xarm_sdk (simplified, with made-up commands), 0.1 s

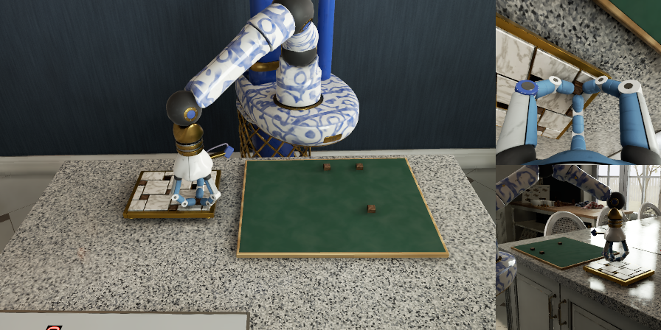R 398 -418 26, 2 0 -100, 92 -40 1, 15, tips 0 -16 132, 14 8 132, -13 7 133. Base. Camera 1227 -547 694, -79 25 -56, 33 94 -5
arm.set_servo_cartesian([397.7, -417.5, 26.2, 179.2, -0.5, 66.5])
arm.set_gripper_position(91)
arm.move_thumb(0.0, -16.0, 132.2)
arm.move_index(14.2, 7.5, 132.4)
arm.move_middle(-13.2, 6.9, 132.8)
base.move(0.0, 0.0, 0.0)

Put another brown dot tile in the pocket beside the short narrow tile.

arm.set_servo_cartesian([398.0, -417.7, 26.0, 179.2, -0.4, 66.5])
arm.set_gripper_position(1)
arm.move_thumb(0.0, -13.0, 131.2)
arm.move_index(10.2, 5.6, 130.4)
arm.move_middle(-9.2, 5.9, 130.8)
base.move(0.2, -0.2, 0.0)
